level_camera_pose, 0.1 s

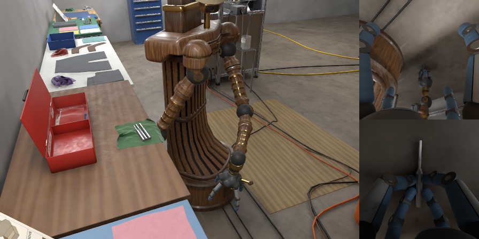R -212 1580 1242, 0 100 -1, 80 1 59, 23, tips 0 -21 180, 23 0 179, 0 22 179, -21 -1 180. L 235 1189 1136, -17 98 6, 41 12 -90, 195, tips 0 109 179, 110 0 179, 0 -110 179, -110 0 179. Base. Camera 1599, -2 51 86, 100 3 0
R447895561500600499580501559023t500500500i500500500m500500500r500500500 L559797534483598506541512410195t500500500i500500500m500500500r500500500 B500500500

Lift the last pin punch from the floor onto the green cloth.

R447895561500600500581500559013t500505497i488500495m500492496r509502495
